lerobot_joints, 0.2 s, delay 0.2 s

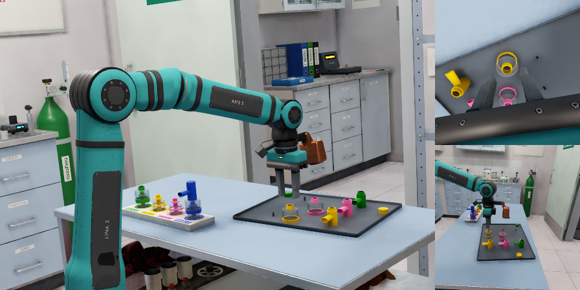R joints 12 3 104 0 73 -7, 668 -128 85, 0 0 -100, 9 100 0, 40. Camera -708 -1081 530, 74 65 -17, 64 -76 -8
{"j1.pos": 11.9, "j2.pos": 3.3, "j3.pos": 103.9, "j4.pos": 0.1, "j5.pos": 72.5, "j6.pos": -6.6, "grip.pos": 37}

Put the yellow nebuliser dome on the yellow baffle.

{"j1.pos": 11.9, "j2.pos": 3.5, "j3.pos": 104.2, "j4.pos": -0.1, "j5.pos": 71.9, "j6.pos": -6.6, "grip.pos": 37}
